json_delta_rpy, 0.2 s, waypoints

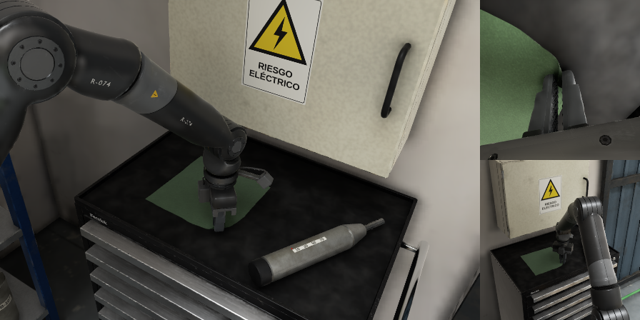R 332 -517 14, 0 0 -100, -100 5 0, 8. Camera -328 -345 686, 77 -24 -59, -26 -96 7

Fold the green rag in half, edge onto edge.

{"arm": {"position": {"x": -0.9, "y": 0.1, "z": -1.3}, "grip": 0.04}}
